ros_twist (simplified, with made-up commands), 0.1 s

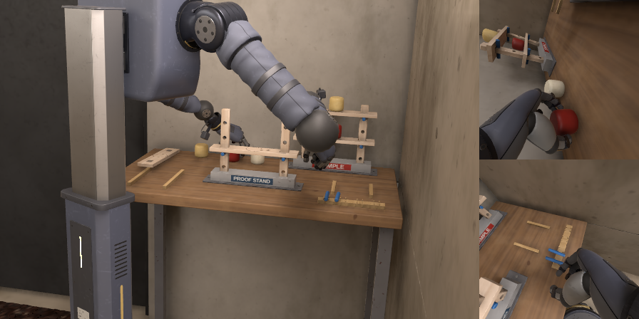R 471 -262 132, 26 59 -76, 40 -79 -47, 10, tips 15 29 124, 15 65 125, 7 43 74, -10 40 66, -22 39 59. L 699 210 33, 45 29 -84, -53 85 1, 49, tips 15 -13 124, 24 -77 126, 6 -77 125, -10 -40 66, -21 -39 59. Base. Camera -997 -1102 585, 77 58 -26, 61 -79 3

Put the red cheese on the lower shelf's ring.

right_twist: {linear: {x: 0.000, y: 0.000, z: 0.000}, angular: {x: 0.00, y: 0.00, z: 0.00}}
right_gripper: {position: 0.010}
right_thumb: {thumb_x: 0.000, thumb_y: 0.000, thumb_z: 0.000}
right_index: {index_x: 0.000, index_y: 0.000, index_z: 0.000}
right_middle: {middle_x: 0.000, middle_y: 0.000, middle_z: 0.000}
right_ring: {ring_x: 0.000, ring_y: 0.000, ring_z: 0.000}
right_little: {little_x: 0.000, little_y: 0.000, little_z: 0.000}
left_twist: {linear: {x: 0.000, y: 0.000, z: 0.000}, angular: {x: 0.00, y: 0.00, z: 0.00}}
left_gripper: {position: 0.033}
left_thumb: {thumb_x: 0.000, thumb_y: 0.000, thumb_z: 0.000}
left_index: {index_x: 0.000, index_y: 0.000, index_z: 0.000}
left_middle: {middle_x: 0.000, middle_y: 0.013, middle_z: -0.002}
left_ring: {ring_x: 0.000, ring_y: 0.000, ring_z: 0.000}
left_little: {little_x: 0.000, little_y: 0.000, little_z: 0.000}
cmd_vel: {linear: {x: 0.000, y: 0.000}, angular: {z: 0.00}}
